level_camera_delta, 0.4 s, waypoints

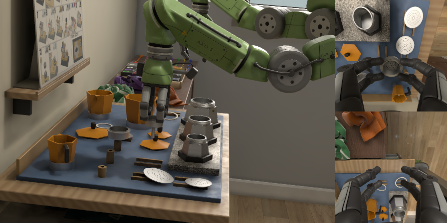R 122 308 1874, 0 100 -1, 100 0 -9, 45, tips 19 -30 147, 18 31 146, -18 30 147, -18 -30 146. L -4 362 1235, -1 100 0, -11 0 -99, 31, tips 18 25 130, 18 -22 130, -18 -22 130, -18 22 130. Base. Camera 1329, 2 26 96, 100 -8 0

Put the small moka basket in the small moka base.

R500500500i500500500m500500500r500500500 L595492554500500499498t500499500i500502499m500501499r500498499 B500500500
